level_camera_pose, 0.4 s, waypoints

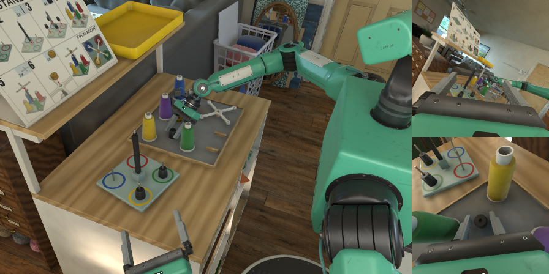R -75 833 1017, -50 73 -45, -67 0 74, 43. L -75 615 427, -31 -20 93, 90 -36 23, 110. Base. Camera 865, 4 64 77, 100 -7 0
R481708504450573455433500574043 L481654357469480593590464523110 B500500500

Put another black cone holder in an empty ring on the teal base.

R481709504449573455433500574003
